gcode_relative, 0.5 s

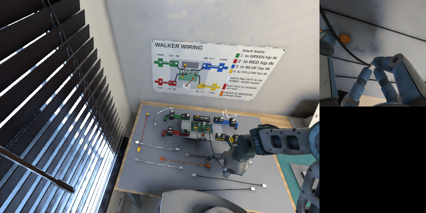R 331 -93 59, 1 0 -100, -41 -91 0, 90, tips 0 -94 157, 14 0 158, 0 16 158, -16 0 158. Base. Camera 17 178 806, 65 13 -75, 19 -98 0

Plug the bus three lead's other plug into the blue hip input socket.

G91 G1 X-0.1 Y0.7 Z50.9 A0.0 B0.3 C28.1 S90.3
M100 (index) -2.9 0.0 0.9
M100 (ring) 1.3 0.0 0.1
